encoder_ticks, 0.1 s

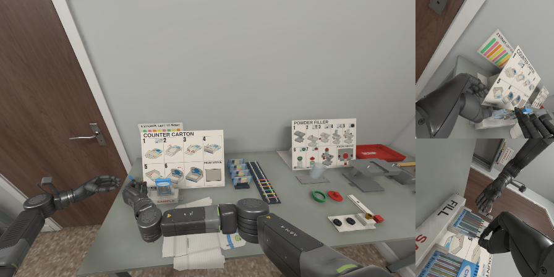R joints 55 -2 -87 83 -28 -55 5, 528 190 951, 97 -14 -20, 15 99 5, 0, tips 16 40 125, 17 54 126, 7 44 68, -10 41 61, -22 40 55. L joints 39 39 -18 48 120 -70 -1, 566 318 931, -7 -98 -18, -99 5 14, 30, tips 15 -24 125, 21 -69 126, 4 -69 125, -12 -70 122, -27 -72 109. Torso joints 326. Base. Camera 90 -13 1439, 83 -15 -54, -18 -98 1
2673,2021,1058,2991,1731,1418,2102,0,16,40,125,17,54,126,7,44,68,-10,41,61,-22,40,55,2487,2495,1843,2590,3414,1249,2031,30,15,-24,125,21,-69,126,4,-69,125,-12,-70,122,-27,-72,109,326,0,0,2048

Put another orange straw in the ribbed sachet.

2673,2022,1057,2991,1730,1418,2103,0,16,45,123,17,49,124,7,44,69,-10,42,61,-21,40,55,2487,2495,1843,2590,3414,1249,2031,29,15,-25,125,21,-69,126,4,-69,125,-12,-70,122,-27,-71,109,326,0,0,2048
